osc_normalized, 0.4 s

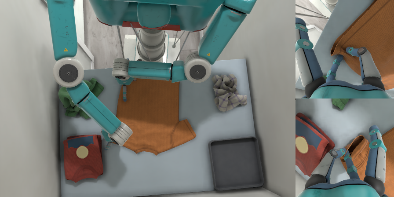R 522 -163 839, 0 -38 -93, 0 93 -38, 0, tips 0 -3 123, 76 0 122, 0 3 127, -75 0 122. L 274 -102 813, 0 1 -100, -2 100 1, 15, tips 0 14 123, 96 0 109, 0 -14 123, -96 0 108. Base. Camera 500 17 1932, -13 -1 -99, -8 100 0

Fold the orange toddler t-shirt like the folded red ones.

[0.000, 0.000, 0.000, 0.000, 0.000, 0.000, 1.00, 0.000, 0.000, 0.000, 0.000, 0.000, 0.000, 0.000, 0.000, 0.000, 0.000, 0.000, 0.000, -0.003, 0.026, 0.008, 0.000, 0.000, 0.000, 0.96, 0.000, -0.036, -0.004, 0.000, 0.000, 0.000, 0.000, 0.036, -0.004, 0.000, 0.000, 0.000, 0.000, 0.000, 0.000]
